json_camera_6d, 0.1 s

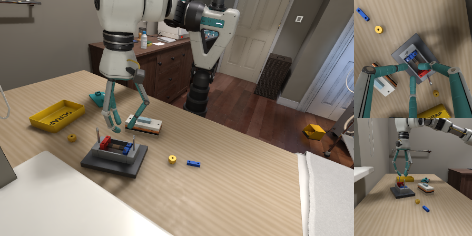R -149 19 488, -14 82 56, -97 0 -24, 26, tips 0 -19 199, 17 10 199, -17 10 199. Base. Camera 1214, 14 -82 -55
{"arm": {"position": [-0.149, 0.019, 0.488], "rotation": [0.195, 0.572, -0.797, -0.971, -0.001, -0.238], "gripper": 0.026, "thumb": [0.000, -0.019, 0.199], "index": [0.017, 0.010, 0.199], "middle": [-0.017, 0.010, 0.199]}, "base": [0.000, 0.000, 0.000]}

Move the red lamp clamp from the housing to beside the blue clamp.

{"arm": {"position": [-0.196, 0.014, 0.487], "rotation": [-0.087, 0.542, -0.836, -0.986, -0.164, -0.003], "gripper": 0.026, "thumb": [0.000, -0.020, 0.199], "index": [0.018, 0.010, 0.199], "middle": [-0.017, 0.010, 0.199]}, "base": [0.000, 0.000, 0.000]}
